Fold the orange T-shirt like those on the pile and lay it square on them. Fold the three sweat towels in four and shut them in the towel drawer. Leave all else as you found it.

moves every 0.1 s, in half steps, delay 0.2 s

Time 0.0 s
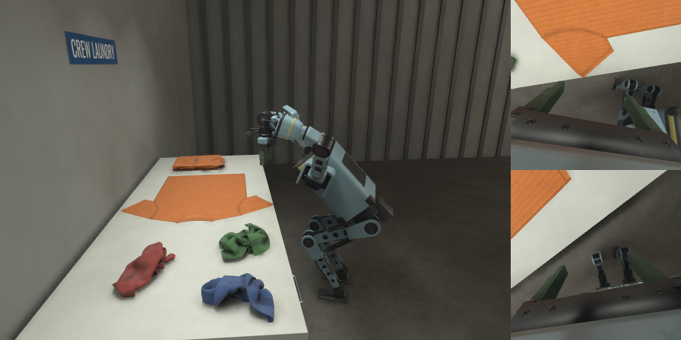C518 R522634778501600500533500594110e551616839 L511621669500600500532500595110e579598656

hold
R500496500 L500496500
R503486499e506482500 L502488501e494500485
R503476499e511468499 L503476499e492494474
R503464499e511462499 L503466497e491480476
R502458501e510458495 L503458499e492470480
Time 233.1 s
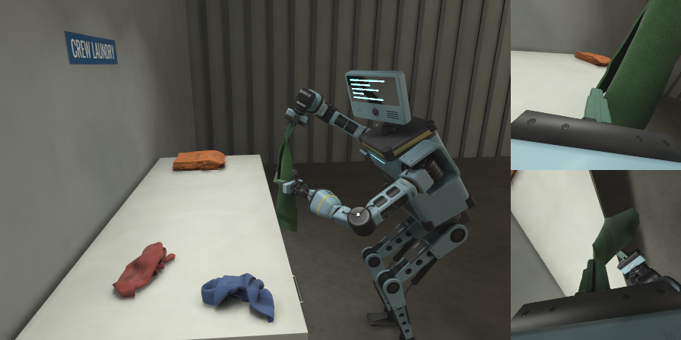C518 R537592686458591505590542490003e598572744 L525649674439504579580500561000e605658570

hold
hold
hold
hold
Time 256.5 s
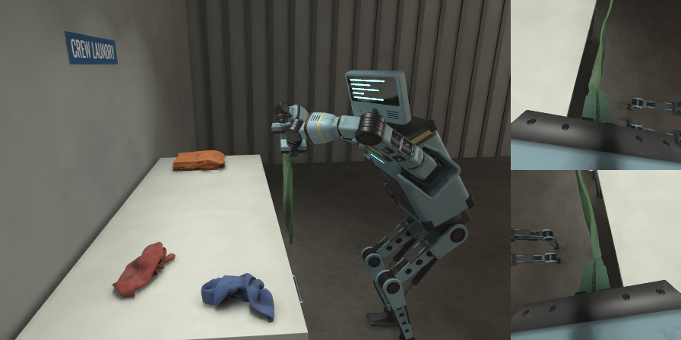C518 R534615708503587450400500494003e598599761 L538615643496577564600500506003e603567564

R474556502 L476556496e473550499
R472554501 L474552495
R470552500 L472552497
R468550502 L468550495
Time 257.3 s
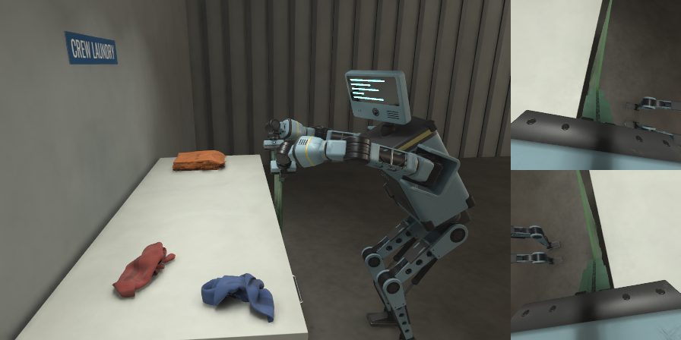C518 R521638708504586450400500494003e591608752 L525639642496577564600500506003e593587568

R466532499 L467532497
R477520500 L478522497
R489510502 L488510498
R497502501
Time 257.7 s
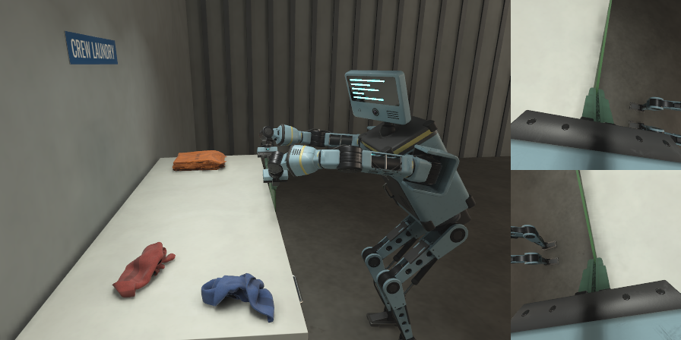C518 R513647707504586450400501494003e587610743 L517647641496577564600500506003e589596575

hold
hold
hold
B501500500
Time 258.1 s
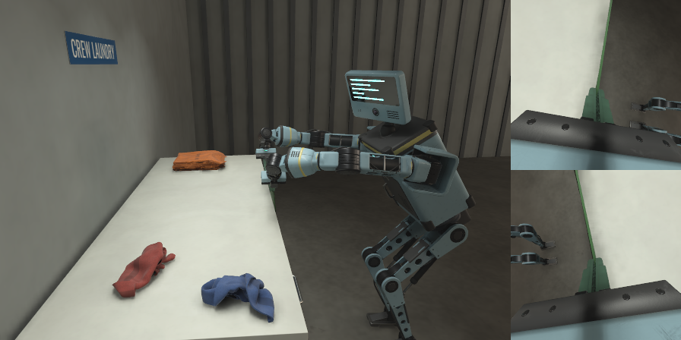C518 R512647708503587450400500494003e587610742 L516648641496577564600500507003e589596576

B506500500
B515500500
B526500500
B536500500
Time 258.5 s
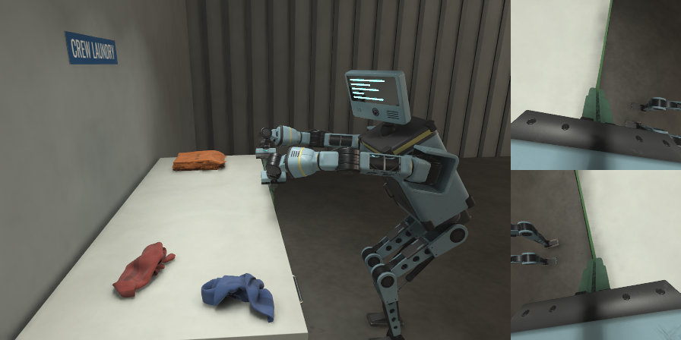C518 R511647707503586450400500494003e584610742 L515647641496577564600500507003e586596576

B545501500
B552501501
B557500501
B562500500
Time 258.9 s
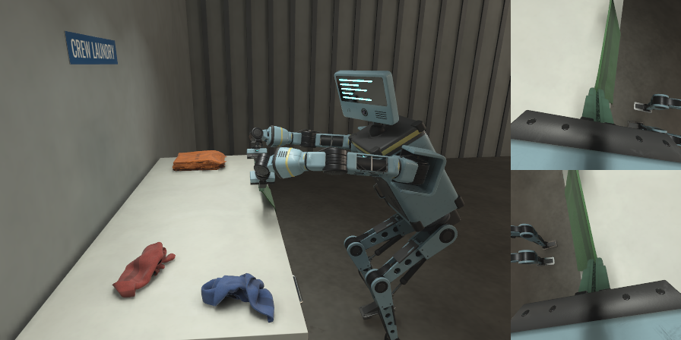C518 R494647706503586450400500494003e565610741 L498647640496577564600500507003e567596574

B565500500
B566500501
B566501501
B564501500
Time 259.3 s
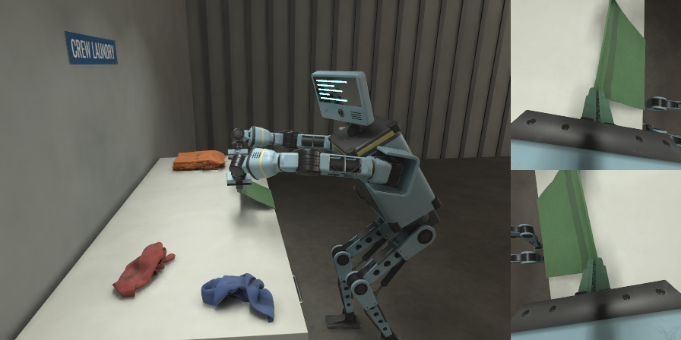C518 R466647704503586450400500494003e536610739 L470648638496577564600500507003e539596573

B560500500
B556500501
B549500501
B541500500
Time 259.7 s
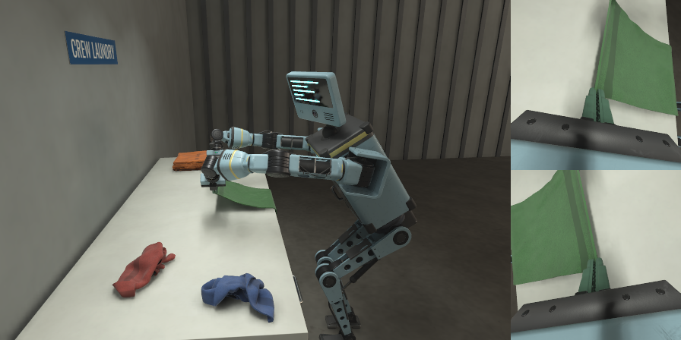C518 R437647702504586450400500494003e509610737 L442648636496577564600500507003e512596571

B533500500
B523501500
B513500500
hold
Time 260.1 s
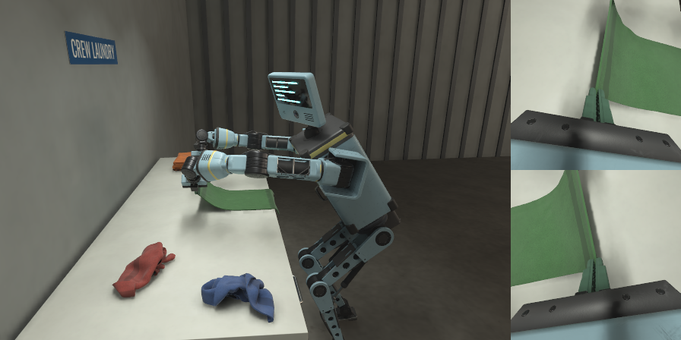C518 R420647701504586450400500493003e494610736 L424648634496577564600500507003e497596570

hold
hold
hold
hold
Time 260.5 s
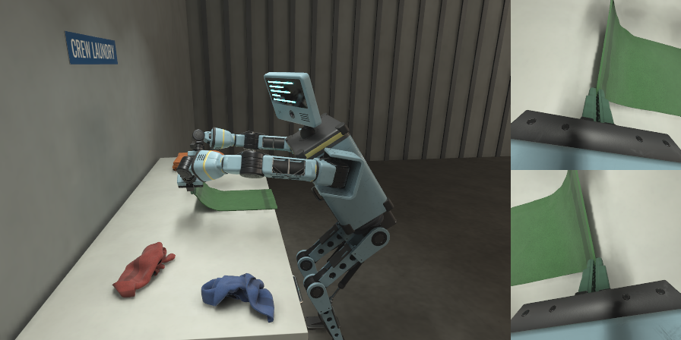C518 R419647701503586450400500494003e493610736 L423647635495577564600500507003e496596570

hold
hold
L500500500
L500500500
R502492501 L502492501
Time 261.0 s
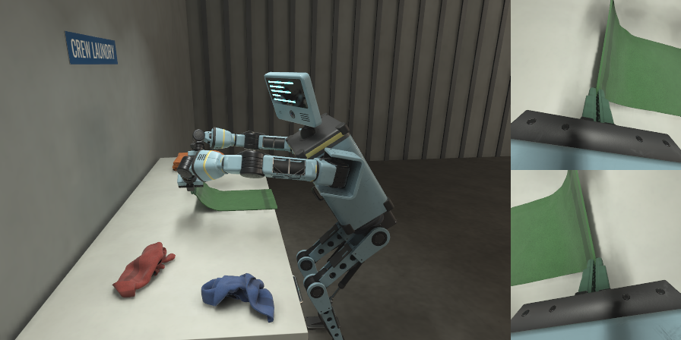C518 R418647701503586450400500494003e493610736 L423648634495577564600500507003e496596570

R506480500499500502500 L506480500499500502500
R512468502501500504500 L511468499501500504500
R516462501500500506500 L516460501500502506500
R520460503500500506500 L520458503500502506500
R525460502500500506500 L523458501500500506500
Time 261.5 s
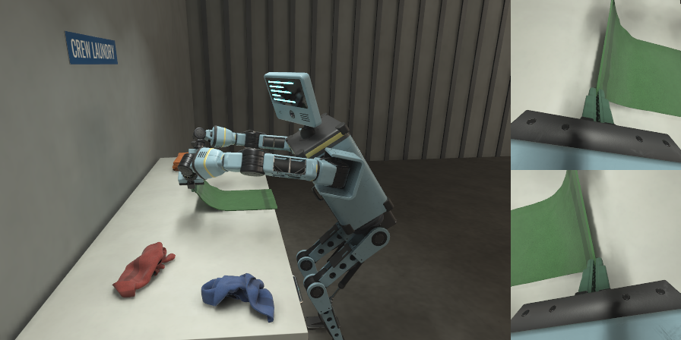C518 R420642701501587450400498494003e495608741 L424643635494577564600502507003e497591566

R529462501499500508500 L527462501499502508500
R531464502498500512500 L529466501499502510500
R535470503498498512500 L533470503500500513500
R537474502498498512500 L537474502500500513500
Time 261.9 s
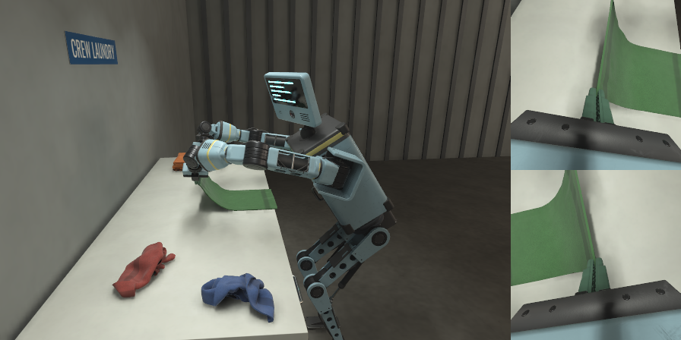C518 R426634701496587450401492494003e500607751 L430634635490576564599508506003e501582560

R534480501499500510500e529496539 L532480500499500510500
R525488502500500506500e524494529 L523488501500500506500
R512494502 L513494500
hold
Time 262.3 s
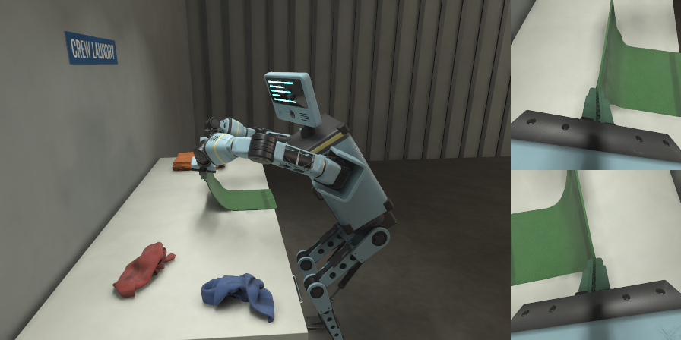C518 R433629702488586450402483494003e506607759 L437629636483575563598517507003e506575554

hold
hold
hold
B499500500
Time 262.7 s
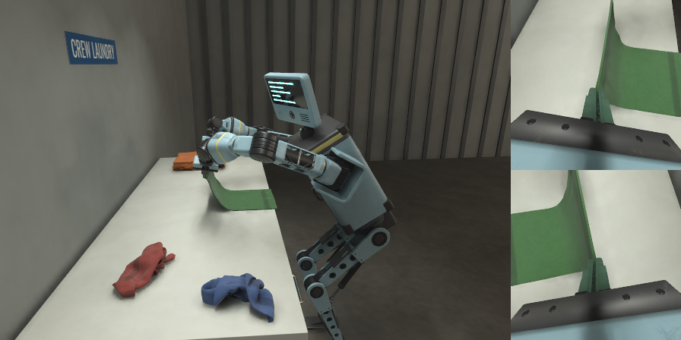C518 R434628702488585449402483494003e506607759 L438628636483575564598517507003e507575553

B493500500
B482500500
B468500500
R508494501499500502500 B456500501
L506496500499500502500 B447500501
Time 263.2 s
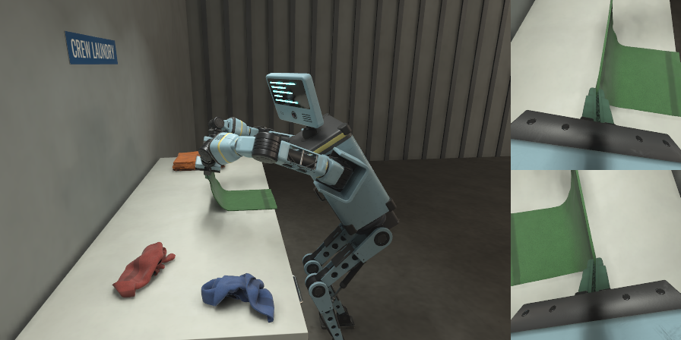C518 R440629702489586449402483494003e514607760 L445629636483575564598516507003e514575554

B441500501
B439499500
B442499500
B448500501
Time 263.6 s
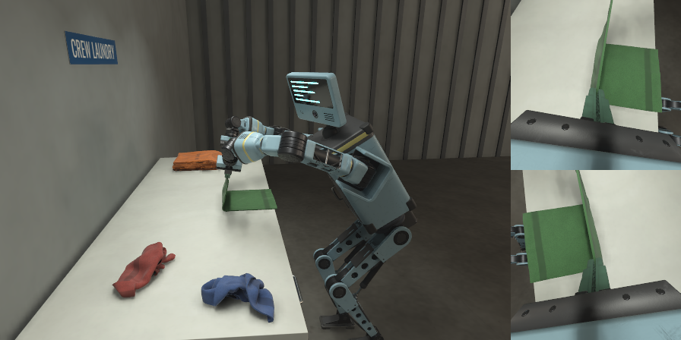C518 R467628704488585449402483494003e539607761 L471629637483575564598517507003e540575555

B456500501
B468500500
B481500500
hold
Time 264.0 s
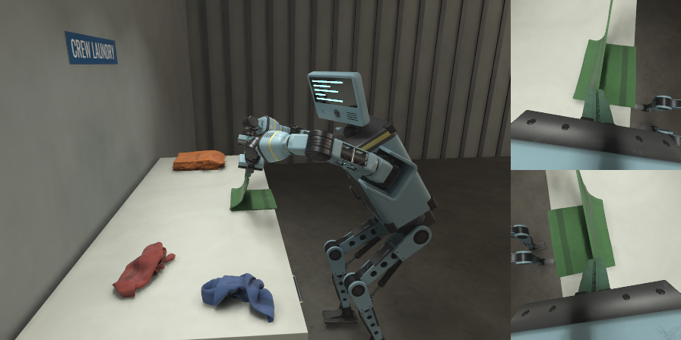C518 R487628705488585449402482494003e559607763 L491628639482575564598517507003e560575556

hold
L496502499
hold
hold
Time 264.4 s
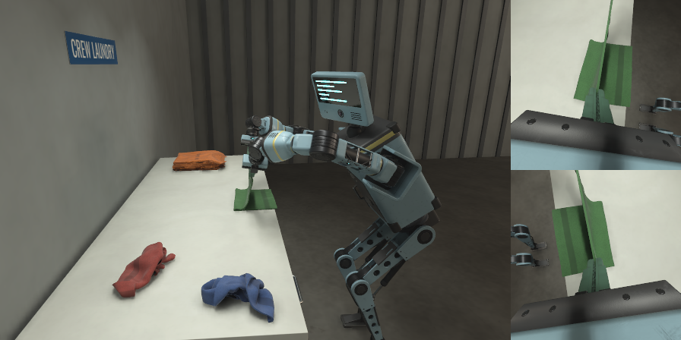C518 R487629705489585449402483493003e560607763 L492629639483575563598517507003e561575556

hold
hold
hold
hold
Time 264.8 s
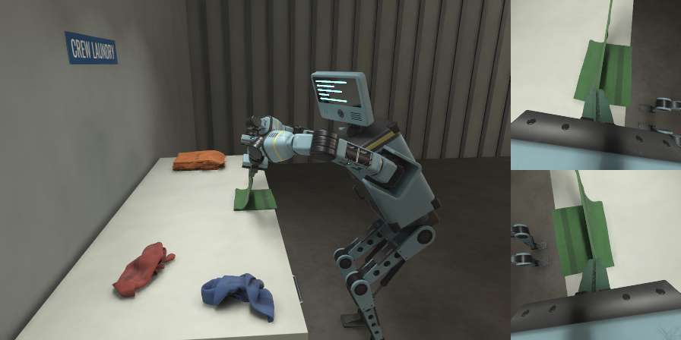C518 R488628705488585449402483493003e560607763 L492628639482575563598517507003e561575556

hold
R508506501500500506500 L508506501500500506500
R518512504500500513500 L516512501498500512500
R528518505499500516500 L525516502498500518500
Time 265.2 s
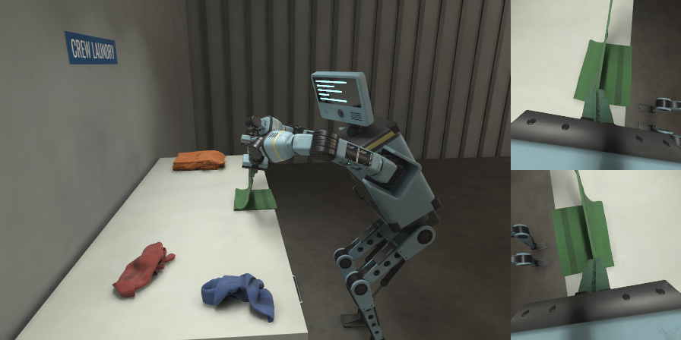C518 R488629705487585449402481493003e561608764 L493629639481575563598519507003e562575556

R532522505497500520500 L530522504499500523500e518484479
R534526505498500525500 L532526505499502523500
R534526505498500525500 L530526504499502523500
R532528505497500522500 L530528504498500525500
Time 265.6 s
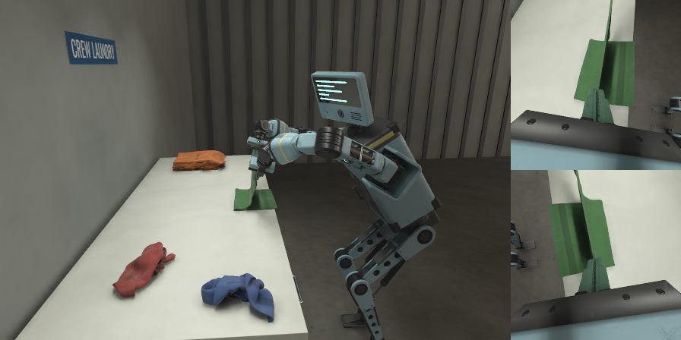C518 R495634706473582449406466494003e571612774 L499634640470572563594534506003e566571552

R528530503497498522500 L530530504498500525500
R528532503499498523500 L529532501499500523500
R527530503499500521500 L527532501498500518500
R520522503497500516500 L520522503499502515500e508474539
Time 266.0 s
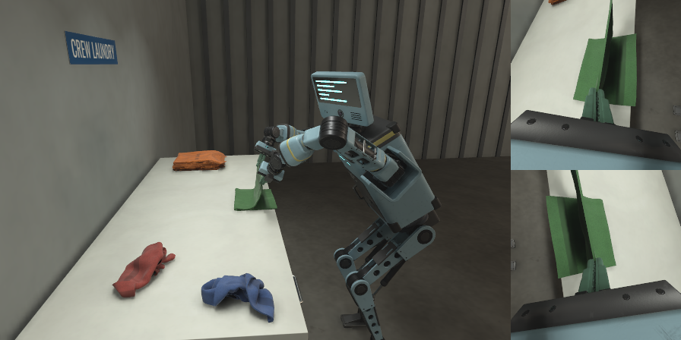C518 R501641707460575447414450494003e583615782 L506641640457566562586550506003e570560558

R512516502499500510500 L512514502501500511500e497502503
R509514499500500506500 L507514498499500508500e493512489
R509512499500500506500 L507514498497500508500e494510494
R509514503499500508500 L510514501500500506500e496506501
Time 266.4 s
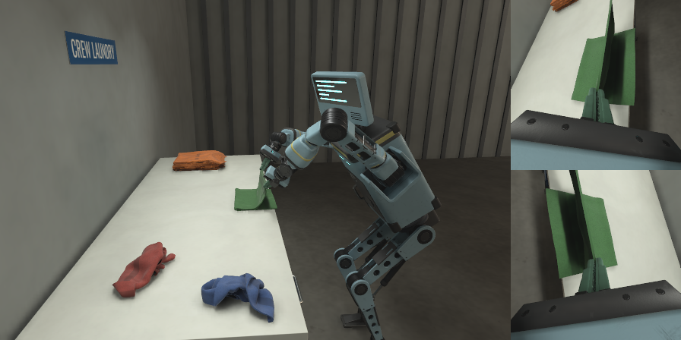C518 R505645707453571447419442495003e589616785 L509645640452562562581558505003e570558562

R512518502499500510500 L512516502499500510500e492508504
R516526501499500515500 L516528501499500515500e486514504
R521534501498500518500 L519534500500500519500e480524504
R520538503497500520500 L520538503499500521500e476532502
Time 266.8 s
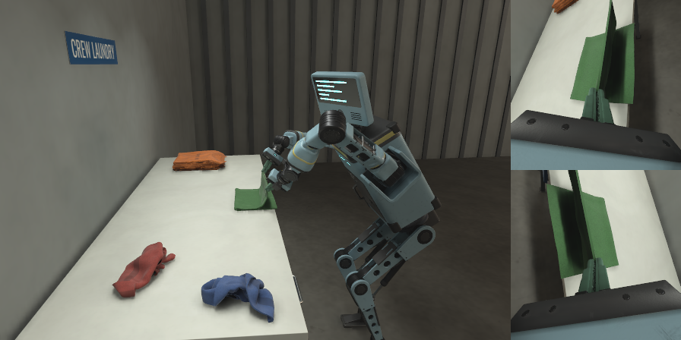C518 R507649707448566447424436495003e594616787 L512649641447559561577564505003e568560563

R520538503497500520500 L520538503499500521500e473542497
R519536500497500520500 L518538502499500521500e471550492
R517538499499500521500 L516538501499500521500e469562485
R516540501499500521500 L516540501499500521500e469568485
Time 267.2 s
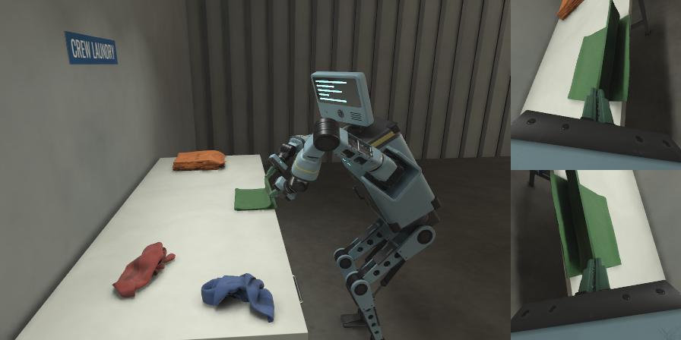C518 R512658707438557446435425496003e602617789 L516658641438550560565575504003e562569562

R515536501498500518500 L515536501500500519500e474566489
R510526501497500514500 L510526501499500515500e482552490
R506516500499500510500 L506516502499500510500e489534494
L502506501
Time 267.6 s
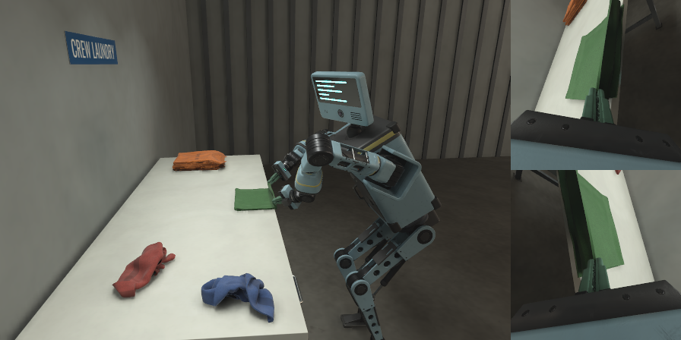C518 R515665708431547446445416497003e605618790 L519665641432542560555584503003e557583559

hold
L500500500
R500500500
hold
hold
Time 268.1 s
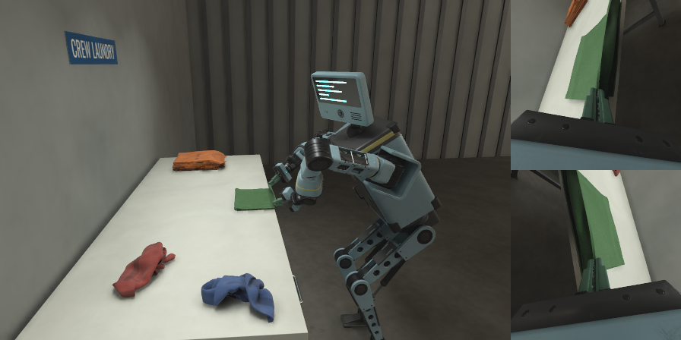C518 R515666708430546446447415497003e605619790 L519666641431541560553585503003e556585559

hold
R492490499501500498500 L492490499501500498500e505500485
R483478501501500496500 L484478499501500496500e510498470
R475470500501500492500 L475468498501500492500e516490465
R469464498501500490500 L469462498501500490500e519482470
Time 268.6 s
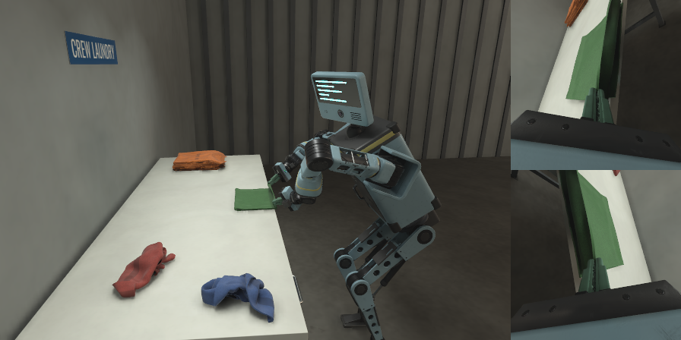C518 R513664708430547446446416496003e604618790 L517664641432542560554584504003e557584556

R466460499501500490500 L467460497501502490500e519480475
R466458499501500490500 L467460497499502489500e517480481
R465460497501500490500 L467460497499500489500e515478486
R465460499501500490500 L465458499501500490500e513478492
